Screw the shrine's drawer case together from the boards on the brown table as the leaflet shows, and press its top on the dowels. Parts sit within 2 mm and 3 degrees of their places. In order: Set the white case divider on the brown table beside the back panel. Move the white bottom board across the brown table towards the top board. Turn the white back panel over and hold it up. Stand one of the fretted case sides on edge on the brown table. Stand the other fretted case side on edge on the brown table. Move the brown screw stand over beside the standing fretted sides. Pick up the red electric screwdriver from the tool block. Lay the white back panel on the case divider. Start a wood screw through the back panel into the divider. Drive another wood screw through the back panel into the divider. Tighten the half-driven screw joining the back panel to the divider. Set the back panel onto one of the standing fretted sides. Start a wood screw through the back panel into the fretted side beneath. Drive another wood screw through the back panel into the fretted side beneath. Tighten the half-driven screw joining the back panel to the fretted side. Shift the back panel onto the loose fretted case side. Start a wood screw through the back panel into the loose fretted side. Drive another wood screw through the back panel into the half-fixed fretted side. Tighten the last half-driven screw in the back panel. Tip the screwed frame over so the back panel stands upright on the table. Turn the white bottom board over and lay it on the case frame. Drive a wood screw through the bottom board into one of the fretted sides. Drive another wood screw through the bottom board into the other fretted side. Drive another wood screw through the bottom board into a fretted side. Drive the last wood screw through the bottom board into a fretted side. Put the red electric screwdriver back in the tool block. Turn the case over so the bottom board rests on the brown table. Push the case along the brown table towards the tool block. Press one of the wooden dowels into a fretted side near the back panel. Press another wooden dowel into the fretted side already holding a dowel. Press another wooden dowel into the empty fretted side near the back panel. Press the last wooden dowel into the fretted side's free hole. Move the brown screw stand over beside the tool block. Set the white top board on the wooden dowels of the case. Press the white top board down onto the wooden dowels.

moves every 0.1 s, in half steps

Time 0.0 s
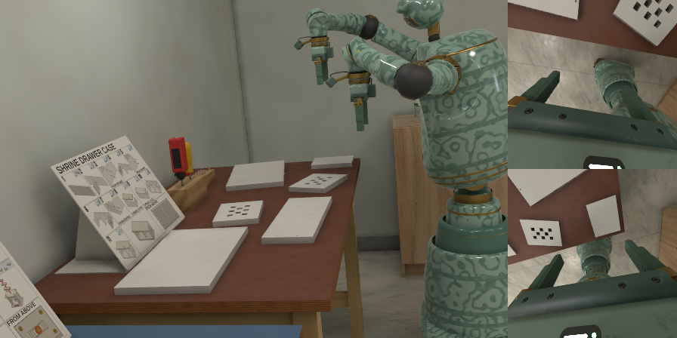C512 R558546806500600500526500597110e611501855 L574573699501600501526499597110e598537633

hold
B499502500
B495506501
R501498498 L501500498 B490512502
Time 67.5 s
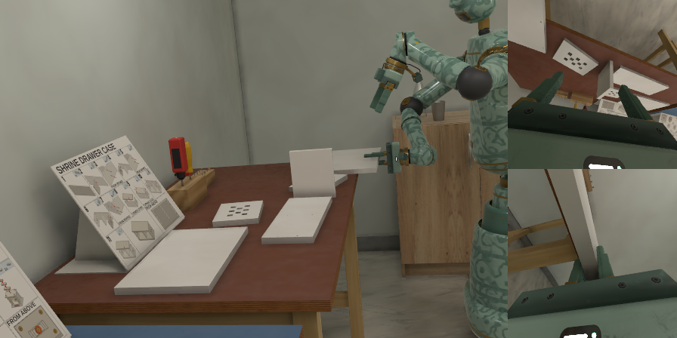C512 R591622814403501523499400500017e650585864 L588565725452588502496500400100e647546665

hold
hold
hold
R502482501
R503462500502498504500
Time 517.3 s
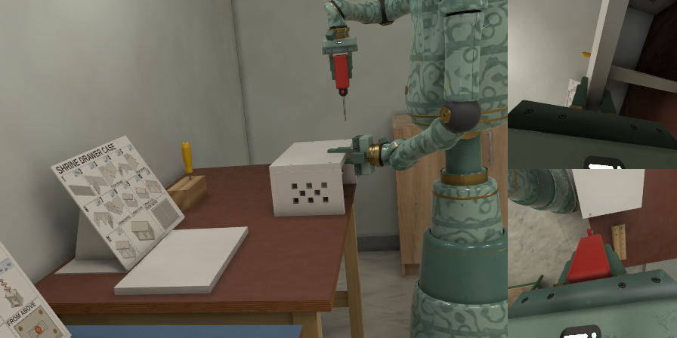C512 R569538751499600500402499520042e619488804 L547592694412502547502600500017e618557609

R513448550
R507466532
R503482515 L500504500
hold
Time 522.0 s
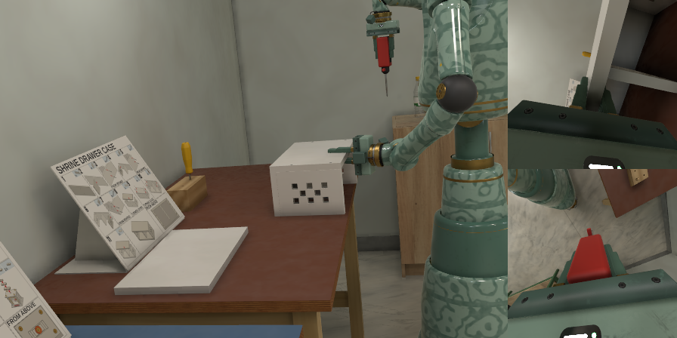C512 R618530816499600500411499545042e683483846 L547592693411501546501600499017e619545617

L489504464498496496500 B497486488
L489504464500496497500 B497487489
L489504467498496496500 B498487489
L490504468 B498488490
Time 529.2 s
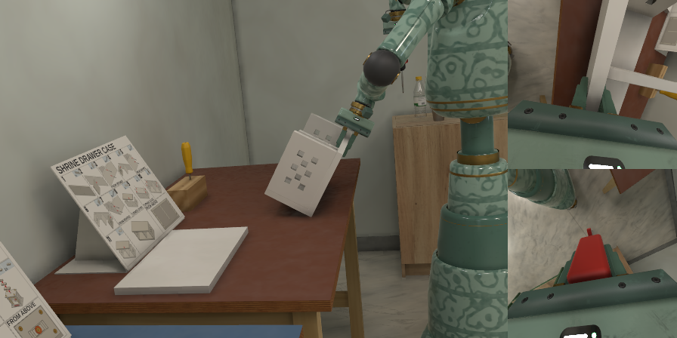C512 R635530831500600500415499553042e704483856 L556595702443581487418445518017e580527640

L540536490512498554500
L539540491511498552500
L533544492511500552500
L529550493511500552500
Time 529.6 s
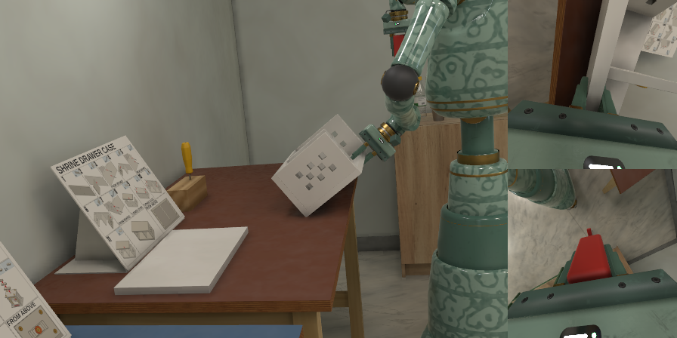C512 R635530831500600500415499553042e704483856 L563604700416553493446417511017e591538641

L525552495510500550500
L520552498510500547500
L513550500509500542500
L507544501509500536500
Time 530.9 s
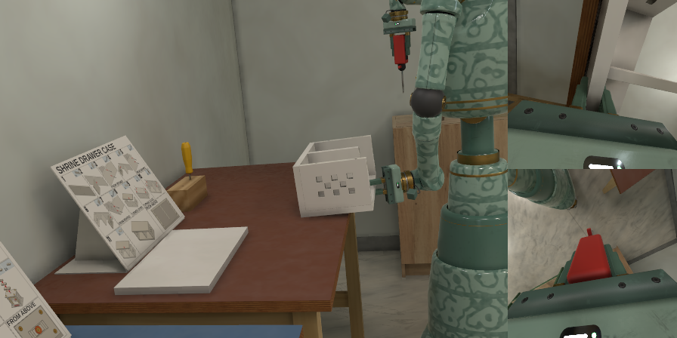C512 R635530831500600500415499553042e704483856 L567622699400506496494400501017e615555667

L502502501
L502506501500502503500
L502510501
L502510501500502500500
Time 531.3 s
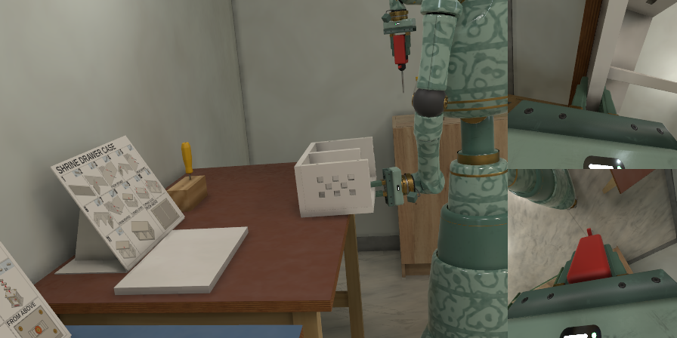C512 R636530831500600500415499553042e704483856 L567623699400503496497400501017e617555670

L502512501500502500500
L502514501500500500500
L500514503
L500496500500500497500
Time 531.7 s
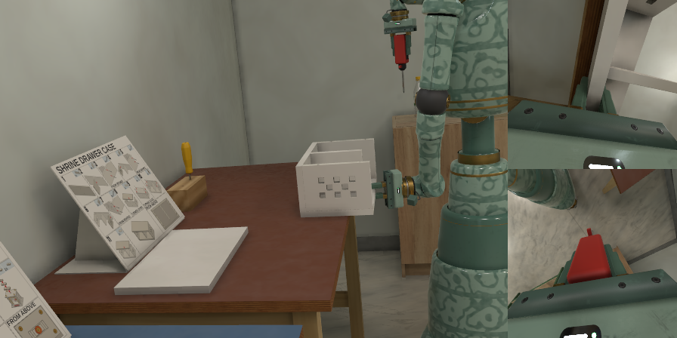C512 R636530831499600500415499553042e704483856 L567624699400500496500400500017e620556676

L500496500498500496500
hold
hold
hold
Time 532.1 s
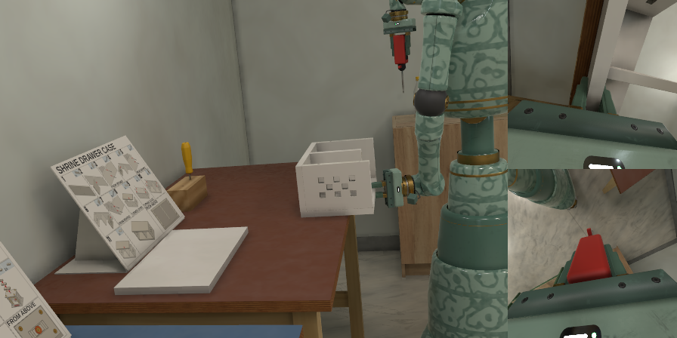C512 R636530831499600500415499553042e704484856 L567624699400502495498400501017e619556674

hold
L500496500
hold
L500496500500500500500
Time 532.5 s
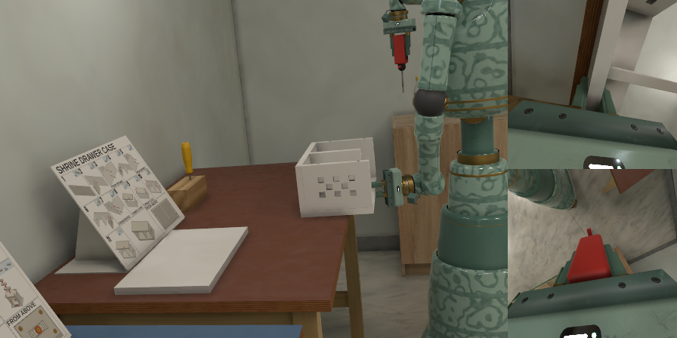C512 R636530831500600500415499553042e704483856 L567623699400502495498400501017e618556673

hold
L500496500500500500500
hold
hold
L501496498500500500500
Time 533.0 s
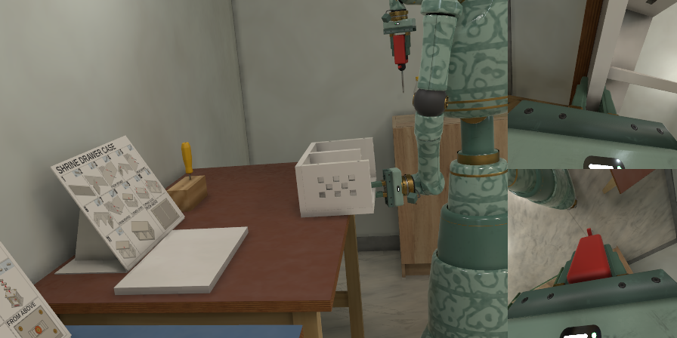C512 R636530831500600500415499553042e704483856 L567623699400502495498400501017e618556672

hold
L501500498500500500529
hold
hold
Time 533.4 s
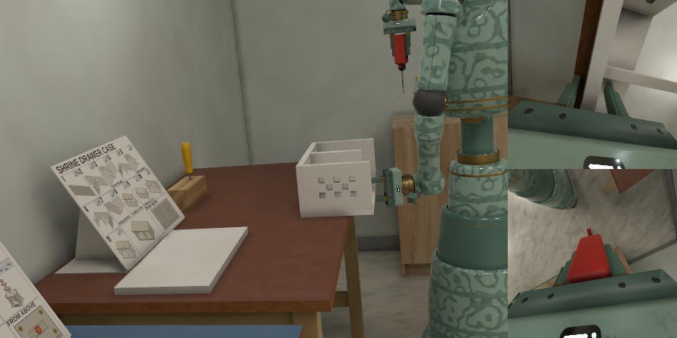C512 R636530831499600500415499553042e704483856 L567623699400502495498400501046e618556672

L501500498500500500500
L500502500
L502506501501502498500
L513504498
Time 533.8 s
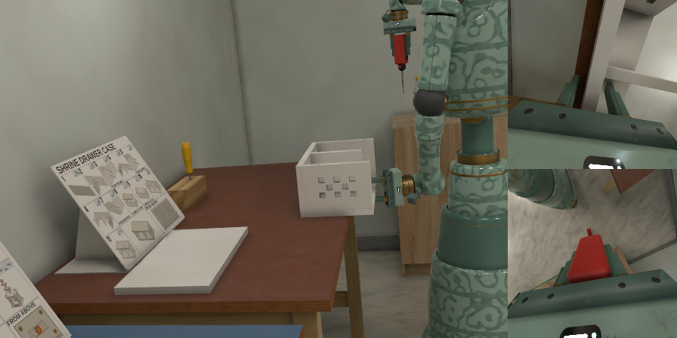C512 R636530831500600500415499553042e704483856 L567624699400502496498400501046e619556673

L531502492
L544500482500506500500
L552498473500516500500
L550496466500524503500
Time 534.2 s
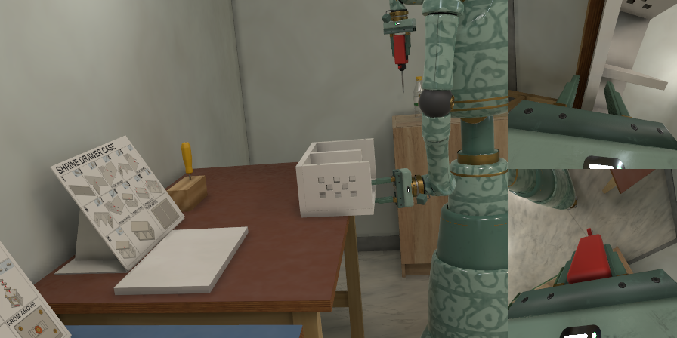C512 R636530831499600500415499553042e704483856 L576624696400503501497400501046e621556667

L544494461500530503500
L531480466500528503480
L518456476500518500500
L505440488500508500500
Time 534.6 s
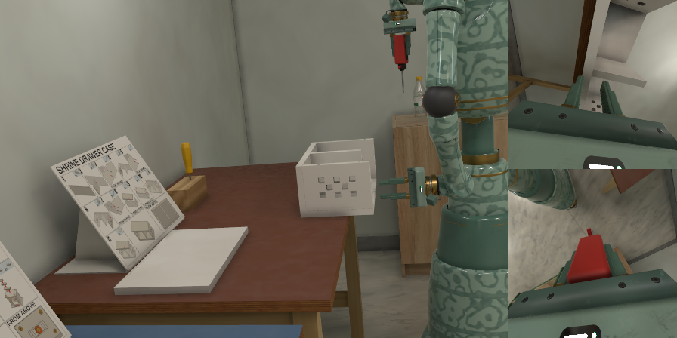C512 R636530831499600500415499553042e704483856 L583619689402502519498400501026e619553652

L491434498
L474446506
L453470510
L439488514
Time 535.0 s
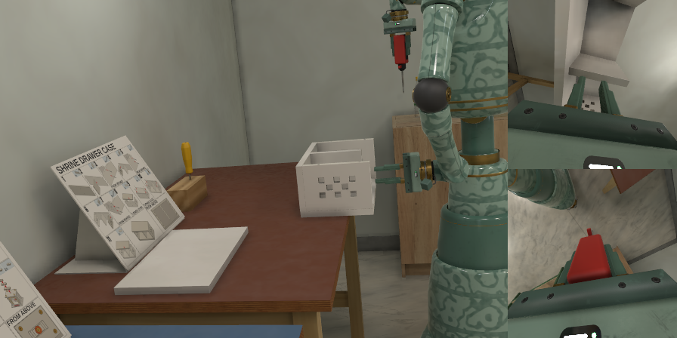C512 R636530831499600500415499553042e704483856 L577609690402502520498400501026e610548643

L437496512
L440500512e462492517
L443500512
L439500514500500500500
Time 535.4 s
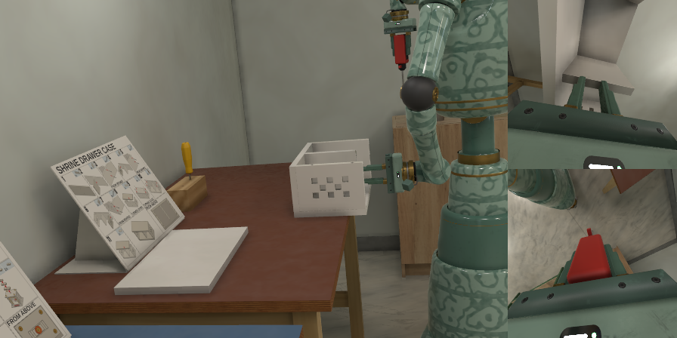C512 R636530831499600500415499553042e704483856 L565609693402501521499400501026e603546646

L438500511
L438502511
L441502510
L450502510
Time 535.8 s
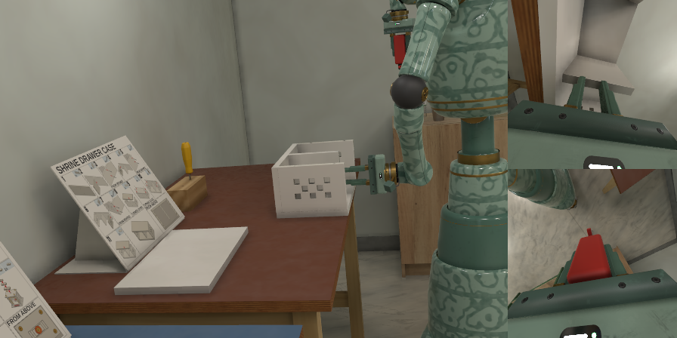C512 R636530831499600500415499553042e704483856 L553609695402501521499400501026e597545649

L462502507
L478502505
hold
hold
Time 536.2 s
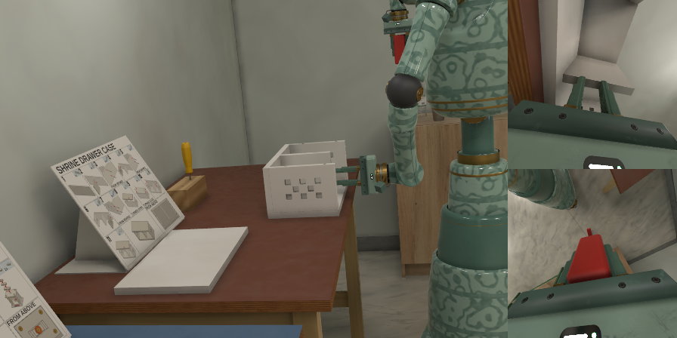C512 R636530831499600500415499553042e704483856 L548609696402501521499400501026e596544651

L497500500
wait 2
L510500498
L524500494
L549498489
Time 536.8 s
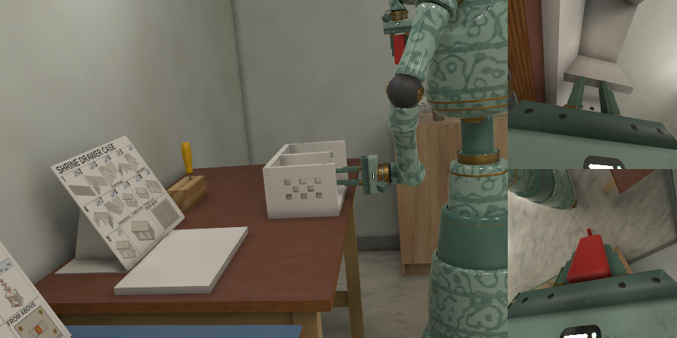C512 R636530831500600500415499553042e704483856 L550609696402502521499400501026e596545650

L564488486
L553464487
L528436492
L498406496e463454448
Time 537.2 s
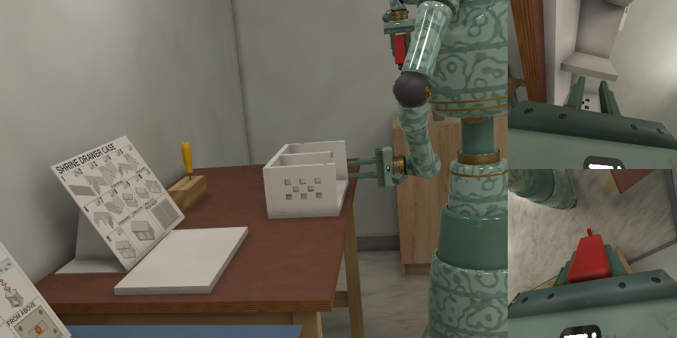C512 R636530831499600500415499553042e704483856 L561602693402502521498400501026e598542642

L477384499e450440447
L469376500e452432449
L469374503e458432454
L469372503e462432458
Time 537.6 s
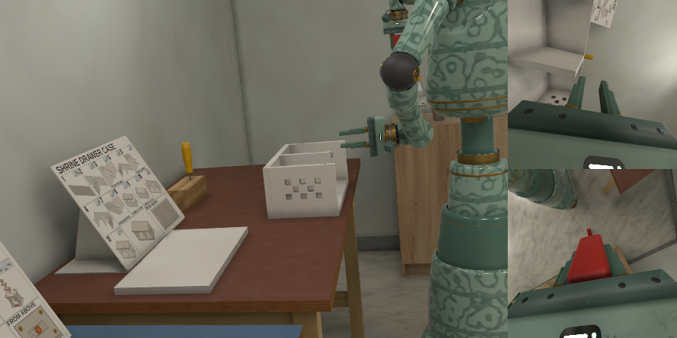C512 R636530831500600500415499553042e704483856 L556581693402503521497400501026e588528631

L467374501
L462382502
L452394504
L430426506
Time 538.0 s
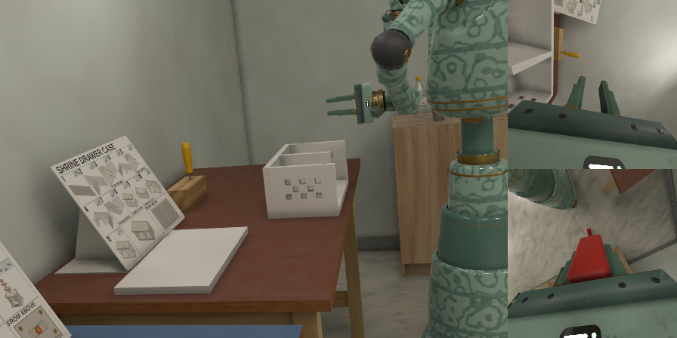C512 R636530831499600500415499553042e704483856 L547553694402503521498400501026e582514623

L407458508
L387484509
L377496509
L377500509e469478524
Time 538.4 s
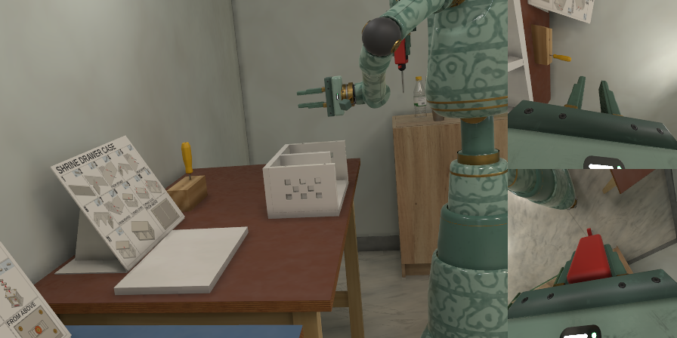C512 R636530831499600500415499553042e704483856 L524548696402501521499400501026e577507624

L389500508
L415500507
L446502504
L474502499
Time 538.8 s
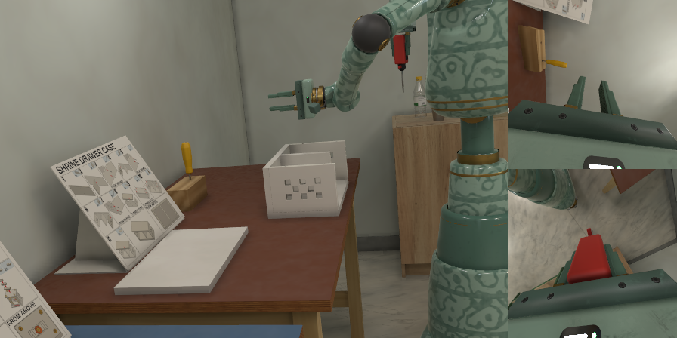C512 R636530831500600500415499553042e704483856 L505548698402501521499400500026e572505629

L493502499
hold
hold
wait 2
L502498501
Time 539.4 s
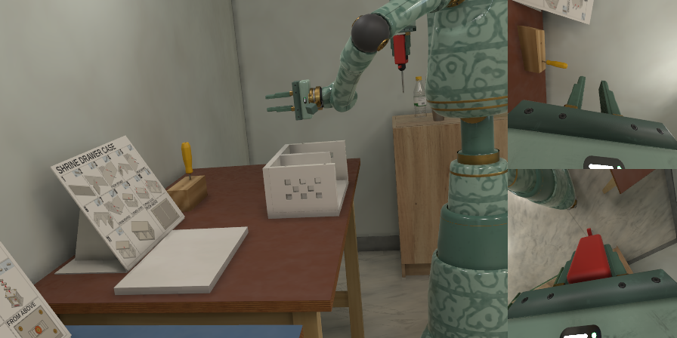C512 R636530831500600500415499553042e704483856 L504548698402502521498400501026e572505629

hold
hold
L500500500
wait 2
B502502503
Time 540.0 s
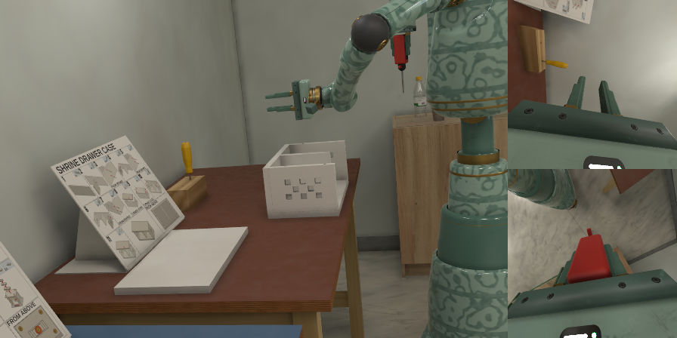C512 R636530831499600500415499552042e704483856 L504548698402502521498400501026e572505629

B504505508
B507509515
B511513521
B514516527
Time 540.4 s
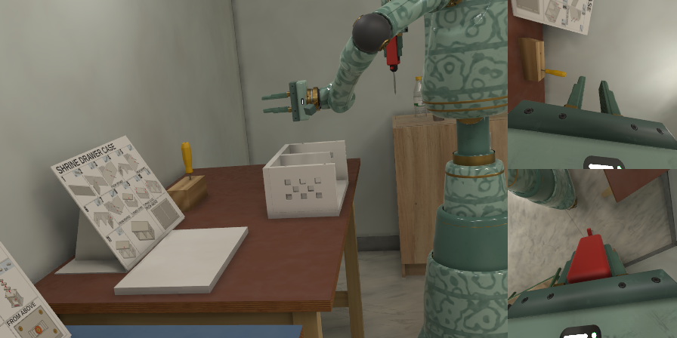C512 R625530827499600500412499548042e694483855 L501548688401502516498400500026e572505624

B516520533
B519523538
B522527543
B524530548
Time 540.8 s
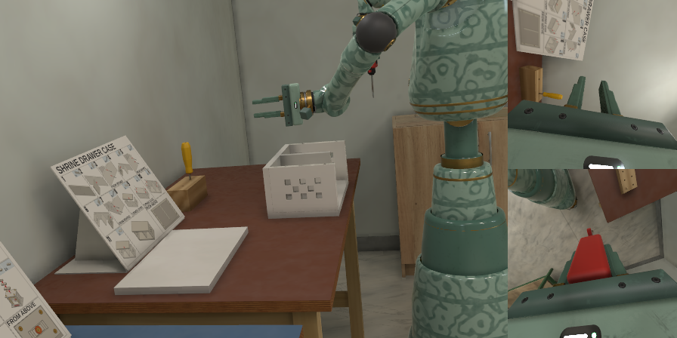C512 R601530817499600500407499538042e668483852 L494548663400502504498400500026e572505609

B525532552
B527534555
B528536558
B530538561
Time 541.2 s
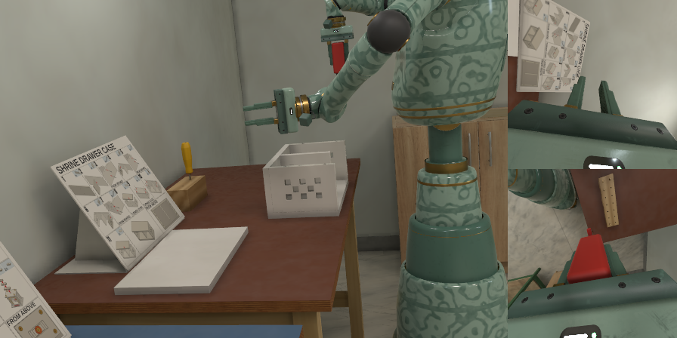C512 R569530796499600500402499522042e630483843 L489548627401502488498400500026e575505587

B530539562
B531540564
B531541564
B531541565
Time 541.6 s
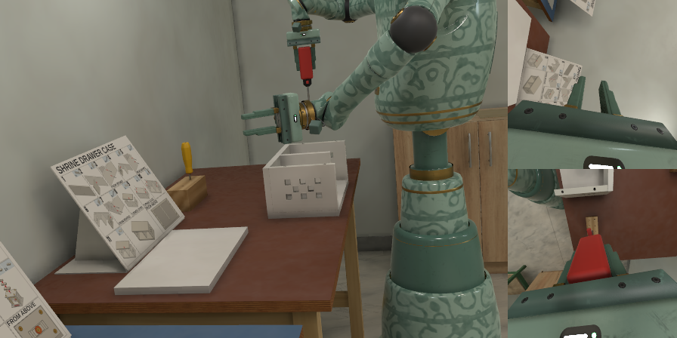C512 R538530767500600500400500503042e590483825 L490548586405502469498400500026e582505563

B531540564
B531539562
B530537560
B528536558
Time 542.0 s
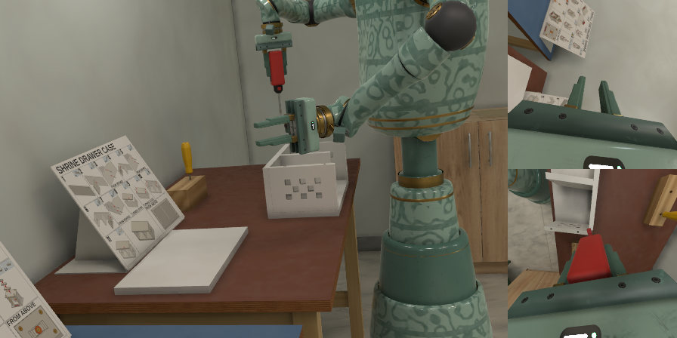C512 R513530733500600500401500485042e553483799 L499549547412502453498400499026e594505541

B526534555
B525532551
B523529547
B521526542
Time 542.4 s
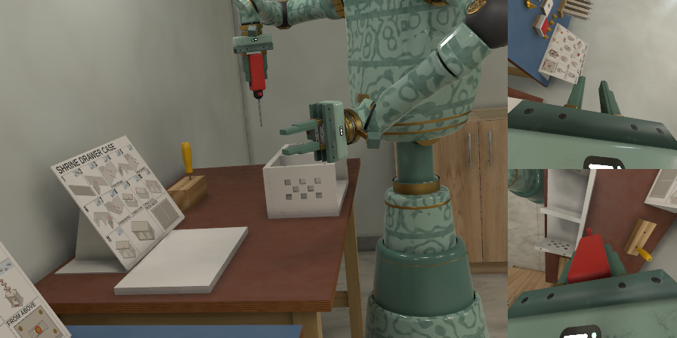C512 R498530703500600500404500470042e527483774 L512549517420502440498400499026e607505524

B519523537
B516519531
B513516526
B510512520
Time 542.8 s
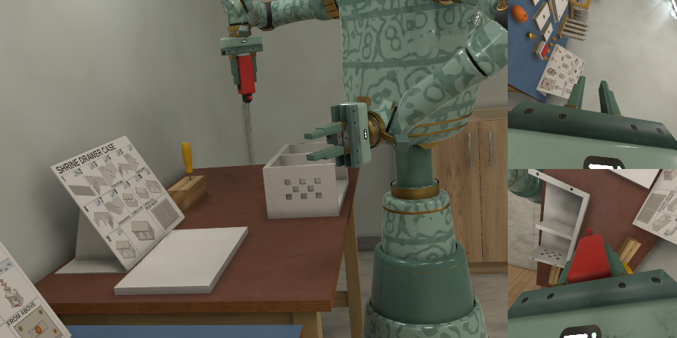C512 R491530685499600500407500462042e513483756 L521549500426502433499400499026e616505515

B507508514
B504504507
hold
hold
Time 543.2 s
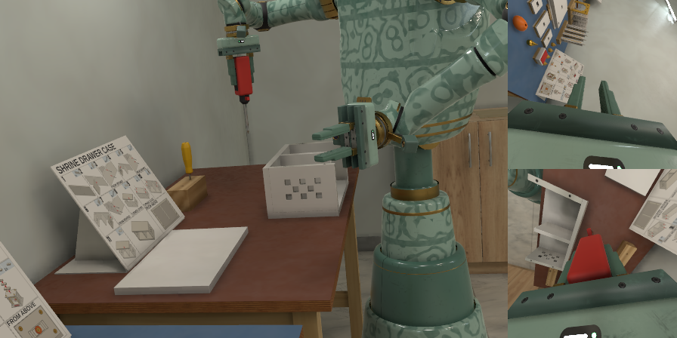C512 R490530681499600500408499460042e509483750 L523548497427502432499400499026e619505513

hold
hold
hold
R488504508500494500500
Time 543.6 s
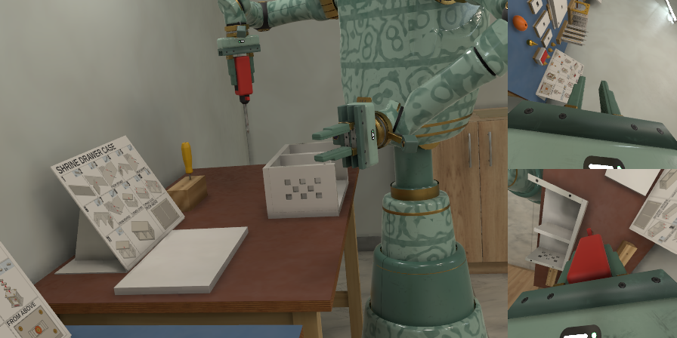C512 R490530681499600500408499460042e509483751 L524548497427502432499400499026e619505513

R473514519500486500500
R449526535500476500500
R427538549500466500500
R415544557500460500500
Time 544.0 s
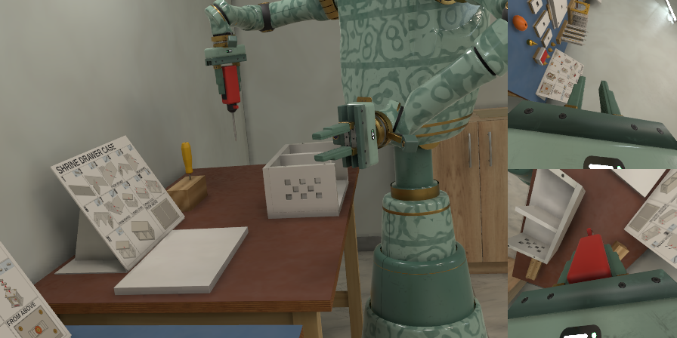C512 R477537689501600499418500443042e511484753 L524548497427502432499400499026e619505513

R411546561502458501500
R409546561500456503500
R410548560500456503500
R410548560502456501500
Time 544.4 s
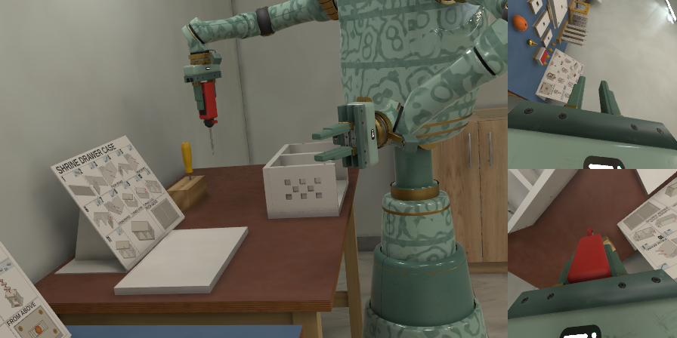C512 R458548701501600500440500420042e511487752 L524548497427502432499400499026e619505513

R410546560502456501500
R410546560500456500500
R411548558500458503500
R422548552500462503500
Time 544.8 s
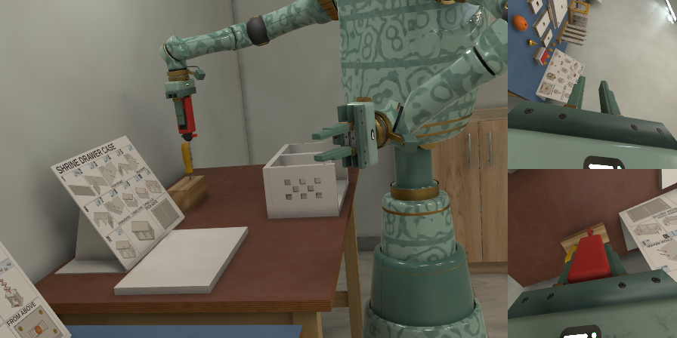C512 R439559714501600499468500405042e505494745 L523548497427502432499400499026e619505513

R435546542500468503500
R460534526502480501500
R482522511
R496510502500498503500
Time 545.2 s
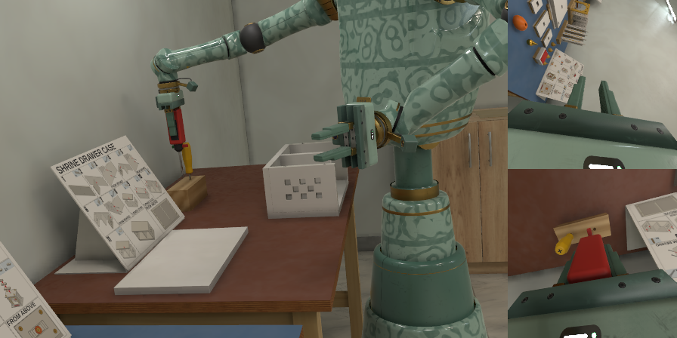C512 R431566718501600500480500402042e501499737 L523548497427502432499400499026e619505513

hold
hold
hold
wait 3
R501496498
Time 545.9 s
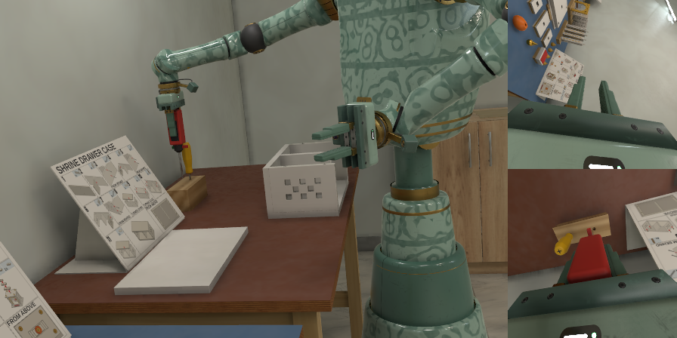C512 R431566718500600500480500402042e501500737 L523548497427502432499400499026e619505513

hold
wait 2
R498506496
R497516495
R495522493
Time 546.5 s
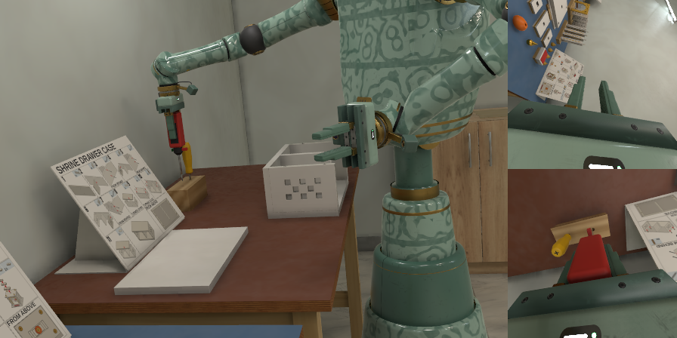C512 R431569717500600499480500402042e500501735 L523548497427502432499400499026e619505513

R497520495
hold
R501500498
hold
hold
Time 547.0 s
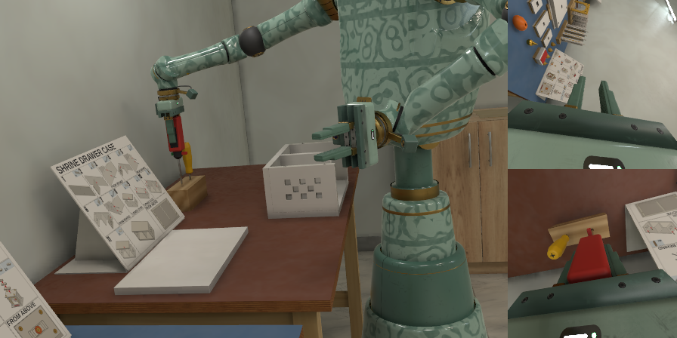C512 R430571717500600500480500402042e500502734 L523548497427502432499400499026e619505513

R500500500
R500502500
R502506501
R502506501
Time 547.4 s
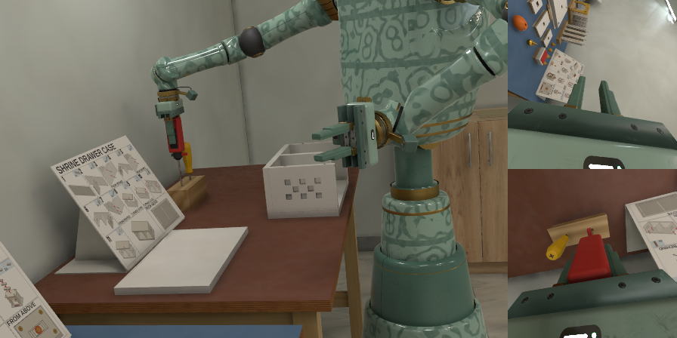C512 R430572717500600500480500402042e500503733 L523548497427502432499400499026e619505513

R502506501
R500506500
R500504500
R503500500
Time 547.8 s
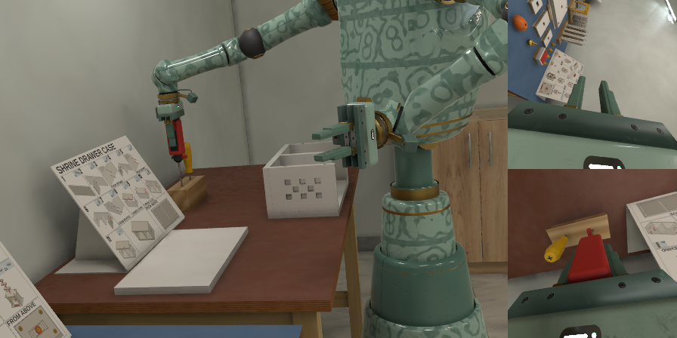C512 R430574717500600500480499402042e500503732 L523548497427502432499400499026e619505513

hold
hold
hold
R500504500
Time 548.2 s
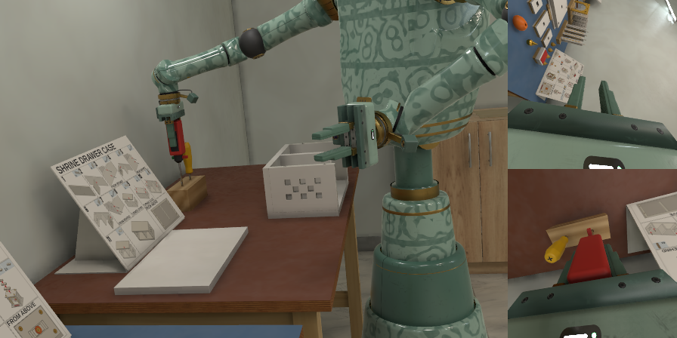C512 R430574717500600500480500402042e500503733 L523548497427502432499400499026e619505513

R500512500
R500522500
R501530498
R502532501
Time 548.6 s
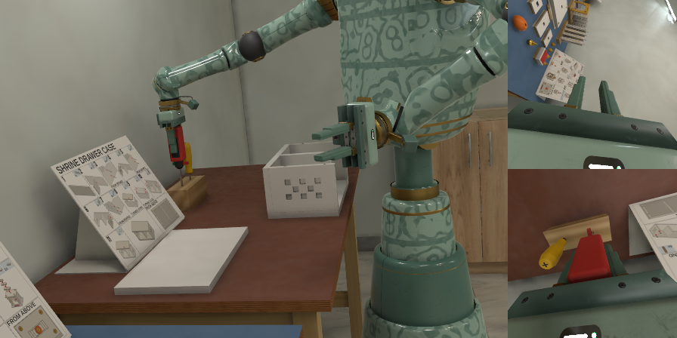C512 R430580717500600500480500402042e499506730 L523548497427502432499400499026e619505513

R500532500
R501526498
R503516500
R502506501500498500500
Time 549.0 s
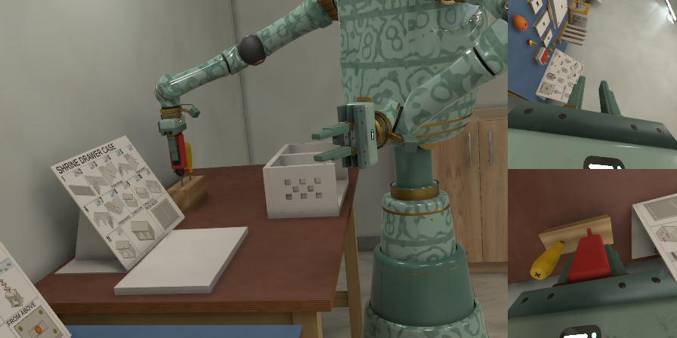C512 R430585717500600500480500402042e499508728 L523548497427502432499400499026e619505513

hold
hold
hold
R501498498
R501504498
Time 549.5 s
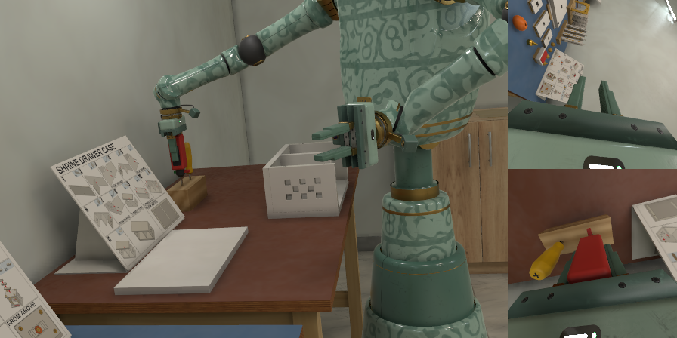C512 R430586717500600500480500402042e499509727 L523548497427502432499400499026e619505513

R500508500
R500508500
R501506498
R503508500
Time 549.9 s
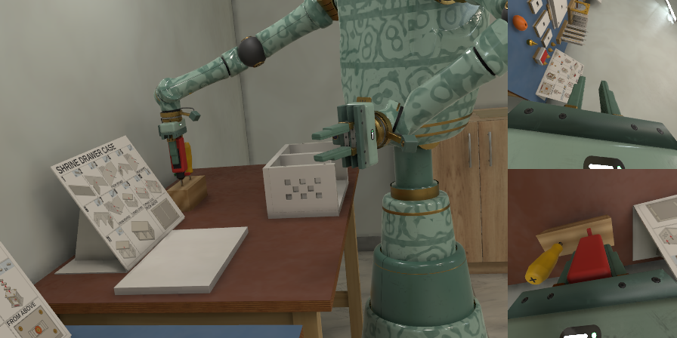C512 R430588717500600500480500402042e499510725 L523548497427502432499400499026e619505513

R502506501
R500496500
hold
hold
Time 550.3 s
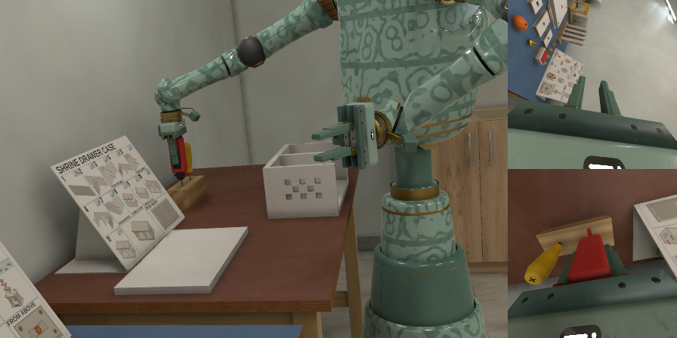C512 R430588717500600500480500402042e498510725 L523548497427502432499400499026e619505513

hold
hold
hold
R501500498500500500530
